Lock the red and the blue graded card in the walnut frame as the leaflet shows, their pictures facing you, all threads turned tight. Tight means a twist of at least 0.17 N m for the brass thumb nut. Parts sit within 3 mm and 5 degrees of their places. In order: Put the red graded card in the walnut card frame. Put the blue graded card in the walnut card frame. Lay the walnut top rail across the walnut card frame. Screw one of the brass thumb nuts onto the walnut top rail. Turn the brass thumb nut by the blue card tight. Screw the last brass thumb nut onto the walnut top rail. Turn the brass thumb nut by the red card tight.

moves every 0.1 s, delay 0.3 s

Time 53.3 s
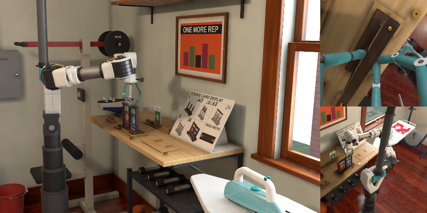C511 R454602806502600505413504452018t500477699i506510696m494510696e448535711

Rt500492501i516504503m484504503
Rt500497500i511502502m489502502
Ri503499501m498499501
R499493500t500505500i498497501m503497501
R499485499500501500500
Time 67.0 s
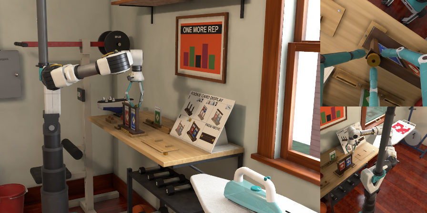C511 R463598793500600500442500581034t500476699i520512700m479512700e445528703

R498499501500430500500e502510499
R499499501500429499500
R499499501500429499500
R499499501500429499500e501509498
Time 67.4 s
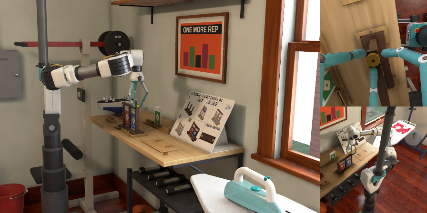C511 R463598793500600500401500517034t500476699i520512700m479512700e445532703

R499499500500430500500
R498499501500430500500
R498499501500433500500e501509499
R498499501500451500500
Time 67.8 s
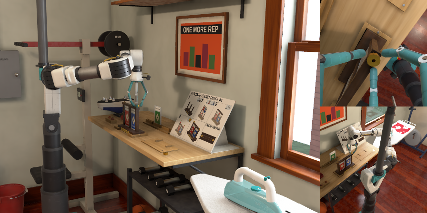C511 R463598793500600500418500442034t500476699i520512700m479512700e446535703

hold
hold
hold
hold
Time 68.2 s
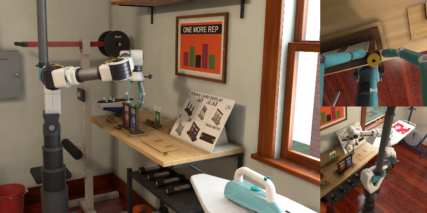C511 R463598793500600500477500403034t500476699i520512700m479512700e447537704

hold
R499498500t500505500i495497500m505497500
R499497500500501500500
Rt500505500i495497500m505497500
R499497501500502500500t500503499i496497498m504498498
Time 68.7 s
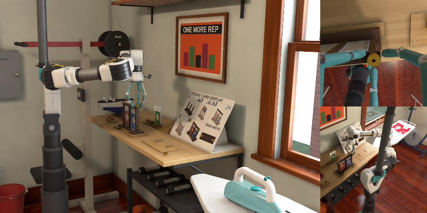C511 R463598793500600500486500401034t500476699i520512700m479512700e447537704

R499498501500502500500t500511497i486492495m513492495
R499498501500506499500t500514495i483490493m516490493
R498498501500523499500m516491494
R498498501500544500500t500511496i485492494e498494497
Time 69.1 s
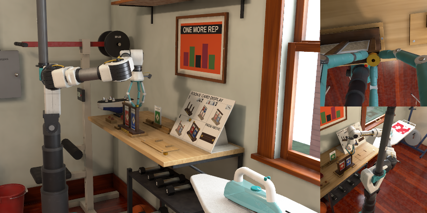C511 R463598793500600500485500401022t500482699i515509700m485509699e447537703

R498498501500560500500t500510497i485493495m514491495
R499498500500567500500i484494495m513490495
R498498501500569500500e498491499
R498498501500570500500t500509497i485494495
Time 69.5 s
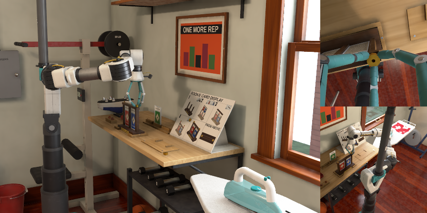C511 R463598793500600500465500406018t500484698i514507699m487509699e446537703

R498498501500571500500i486494495
R499498501500571500500m513491495e497491497
R499498501500571500500i486495495m512491495
R499498501500571500500
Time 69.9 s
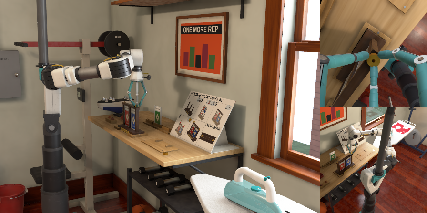C511 R463598793500600500411500455019t500484698i514507699m486508699e446534703

R498498501500570500500e497490498
R498498501500570500500
R498498501500571500500
R499498501500571500500e497491498
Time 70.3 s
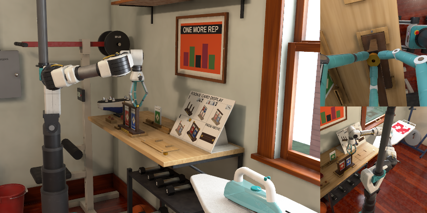C511 R463598793500600500405500531019t500484698i513508699m486508699e445531703

R499498501500571500500i485494495m514491495
R499498500500571500500t500508498i486495495m513491495e496488498
R498498500500571500500
R498498500500571500500
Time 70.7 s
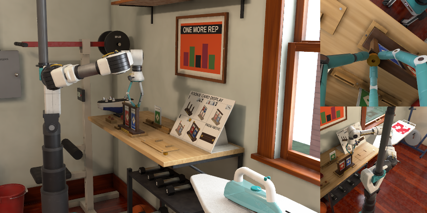C511 R463598793500600500455500589019t500484698i513508699m486508699e444528703

R498498501500570500500e496489499
R498498501500570500500i487495496m512492496
R498498501500570500500t500509497i486495495m514491495
R498498501500571500500t500507498i488496496m512492496e495488499
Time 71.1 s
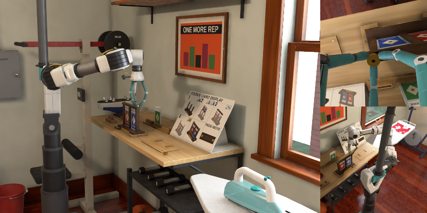C511 R463598793500600500531500595019t500484699i513508699m486508699e443524703

R499499500500571500500m511492496
R499498500500571500500t500506498i489496496
R498498500500571500500m511493496e495487500
R498498500500571500500
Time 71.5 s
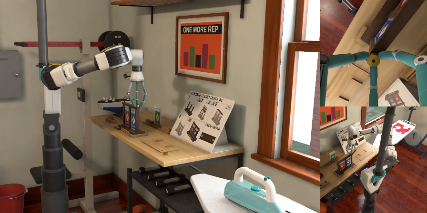C511 R463598793500600500589500546019t500484699i513508699m486508699e442520704

R498499501500571500500
R498499501500570500500e494486501
R498499501500570500500
R498498501500567499500t500505499i491497497m509494497
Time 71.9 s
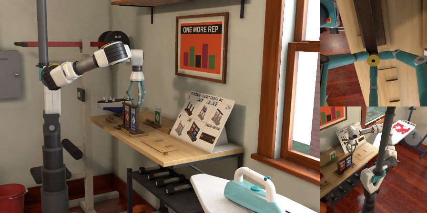C511 R463598793500600500595500470019t500484699i513508699m486508699e441516704

R498498501500549500500t500502499i497499499m503498499
R498498501500523500500t500499500i501500500m499500500
R498498501500489500500t500498500i501501500m499500500e501503498
R498499501500460500500t500498500i501501500m498500500
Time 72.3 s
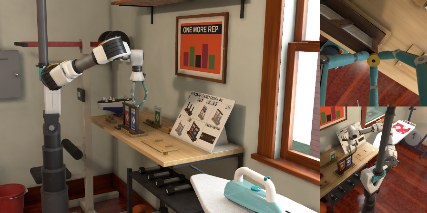C511 R463598793500600500547500412019t500484699i514508699m486509699e439511705

R499499501500441499500t500497500i501501500m498501500
R499499500500433500500t500496500i504502500m496502500e505515495
R499499500500430500500t500496501i504502500m496502500
R498499500500430500500t500497501
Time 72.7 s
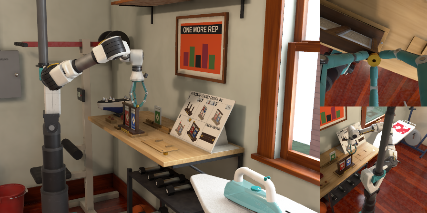C511 R463598793500600500543500410023t500482699i516510699m484509699e439511706

R498499501500429500500i502501500e505515496
R499499501500429499500t500499500
R499499501500429500500
R499499501500429500500e504513497
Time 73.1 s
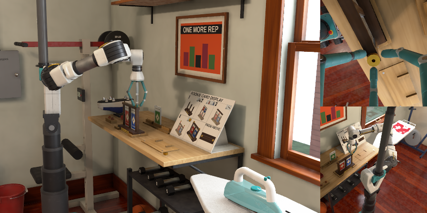C511 R463598793500600500593500464033t500477699i519512699m480512699e441516704

R499499501499429500500
R499499501500429499500
R498499501500429499500e503512497
R498499501500429500500
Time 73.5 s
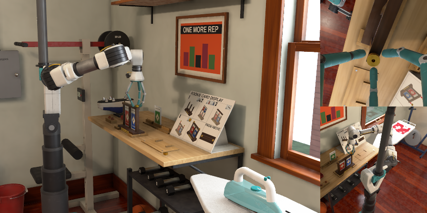C511 R463598793500600500592500540034t500477699i521512699m480512699e442520704

R498498501499429500500
R498499501499429500500e503512498
R499499501500429500500
R499499500500429500500
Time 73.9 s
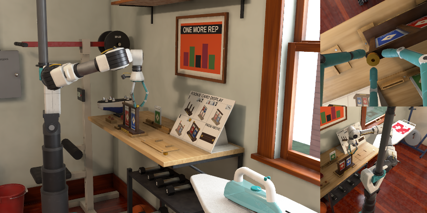C511 R463598793500600501536499593034t500477699i521512699m480512699e443524703

R498499500500429500500e502511498
R498499501500429500500
R498499501500429499500
R499499501500429499500e502511499
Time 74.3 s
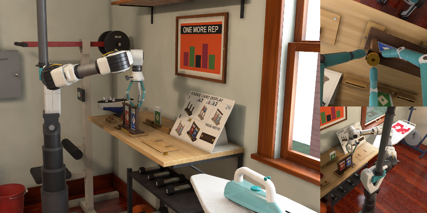C511 R463598793500600500459500591034t500477699i521512699m480512699e444528703

R499499501500430499500
R499499501500430500500e501508498
R498499501499429500500
R498499501500429500500
